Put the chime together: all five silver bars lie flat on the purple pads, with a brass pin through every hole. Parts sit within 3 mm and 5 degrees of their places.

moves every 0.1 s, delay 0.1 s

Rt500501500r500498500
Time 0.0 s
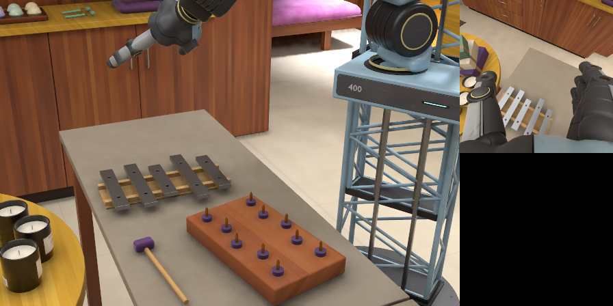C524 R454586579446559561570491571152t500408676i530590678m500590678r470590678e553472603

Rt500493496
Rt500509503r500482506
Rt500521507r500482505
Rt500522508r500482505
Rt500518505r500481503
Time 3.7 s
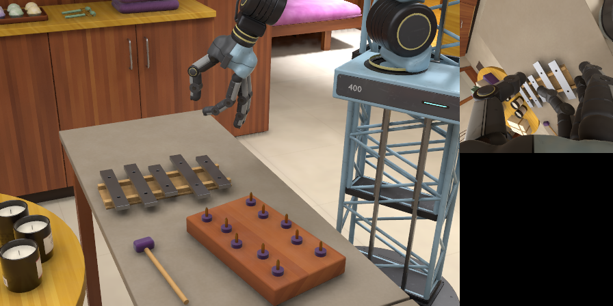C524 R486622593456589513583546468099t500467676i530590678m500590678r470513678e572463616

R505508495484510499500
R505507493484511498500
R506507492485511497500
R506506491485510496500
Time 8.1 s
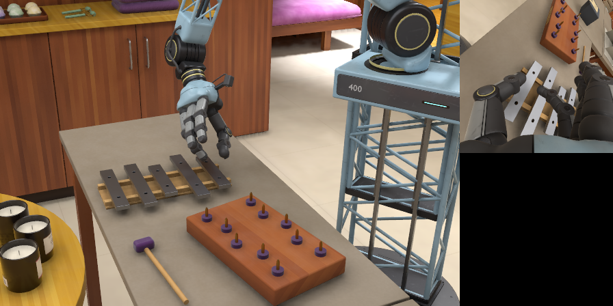C524 R490646574529564428441453435099t500467676i530590678m500590678r470513678e518496614

R500516500
R500513500e492509502
R500508500e495505503
R500503500
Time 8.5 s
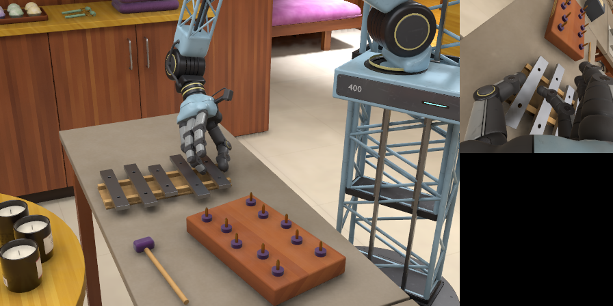C524 R490654574528563428441453435099t500467676i530590678m500590678r470513678e512501614

hold
hold
hold
Rr500486493
Rr500484493
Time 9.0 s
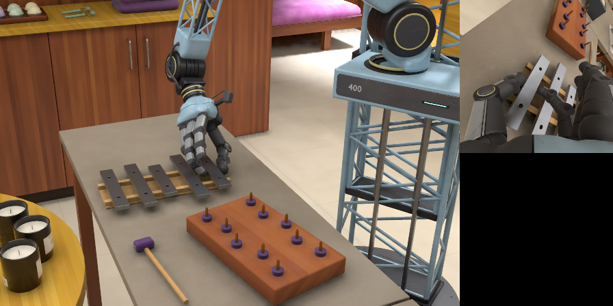C524 R490654574528564428441453435099t500467676i530590678m500590678r470512678e512502614

Rr500484492
Rr500485492
Rt500504499r500485492
Rt500506499r500485492
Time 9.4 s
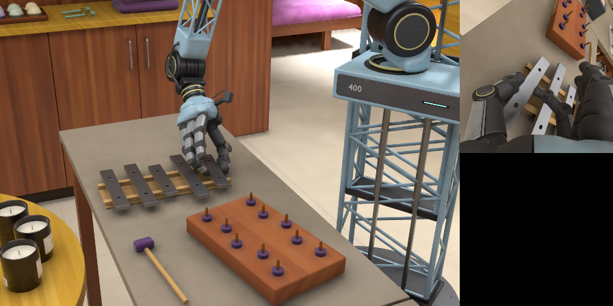C524 R490654574528564428441453435102t500465676i530590678m500590678r470502673e512502614

Rt500509498r500485491
Rt500512497
Rt500514497
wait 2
R500491500
R501481498500502500500t500502500
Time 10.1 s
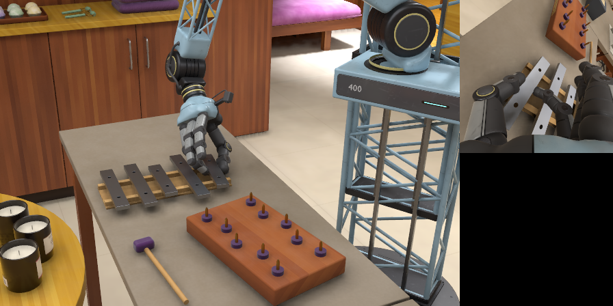C524 R490654574528564428441453435101t500466676i530590678m500590678r470503673e512502615

R504473489500507499500t500503500
R506470479500512499500t500505499
R508474470500515500500t500510498
R510479466499518500500t500515496
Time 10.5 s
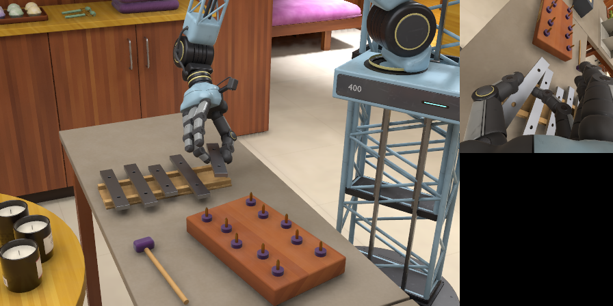C524 R491643567519564425433453443104t500462677i530590678m500590678r470500672e521493613

R510484465499519499500t500519494
R509488467499519499500
R509491468499519499500
R509492468499519500500
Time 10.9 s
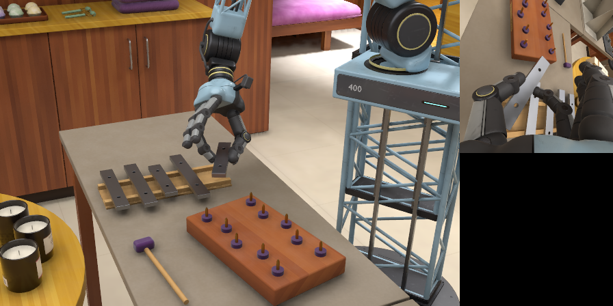C524 R495637552499563422419454464100t500466676i530590678m500590678r470503673e532484610

R508493469500519500500
R509495470500518499500t500501501
R508496471499517499500t500502501
R507497471499517500500t500503501
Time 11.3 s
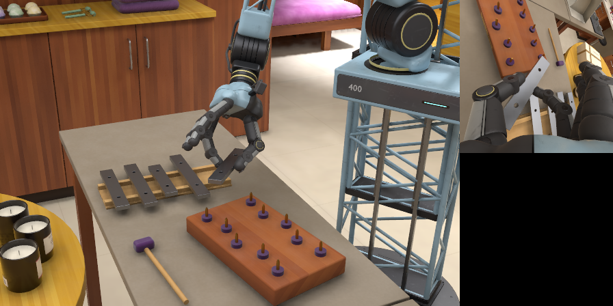C524 R498634539479563425412455488103t500464676i530590678m500590678r470502673e541479603

R508498471500517500500t500509500
R509498470500516500500t500514497
R508499470500516500500t500519495
R507500469500515500500
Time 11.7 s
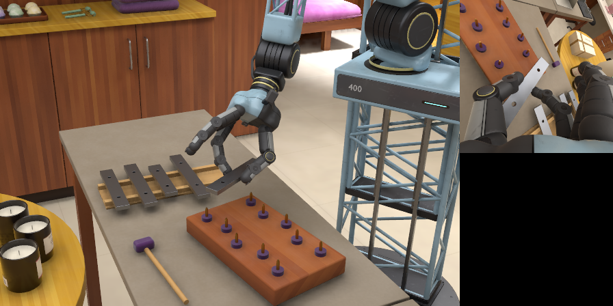C524 R501633527461563432411456510104t500463678i530590678m500590678r470500672e549477593

R507501467500515500500
R508504467499514500500t500504498
R508507468500513500500t500505497
R506509474500510500500t500506496
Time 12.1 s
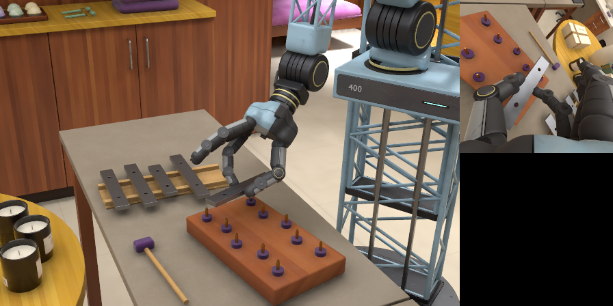C524 R504635514448563442415456528103t500464677i530590678m500590678r470501673e558478579

R504509483500506500500t500511495
R501508492500504500500t500516495
R500504496t500519496
hold
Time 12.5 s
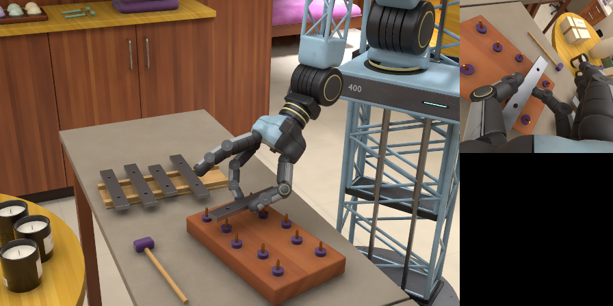C524 R504638508443563447418456536103t500464675i530590678m500590678r470501672e561482569

R500501500
hold
R500500500
Rt500501501
